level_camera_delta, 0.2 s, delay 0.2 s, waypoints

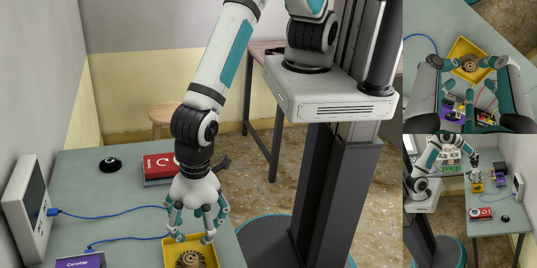R -14 567 555, 0 100 0, -13 0 -99, 65, tips 0 -41 146, 38 -13 146, 24 33 146, -24 32 146, -39 -13 147. Base. Camera 686, 0 52 86, 100 0 0

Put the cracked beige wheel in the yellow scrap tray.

R514478517500498499499t500500500i499500500m500500500r500500500l500500500 B500500500
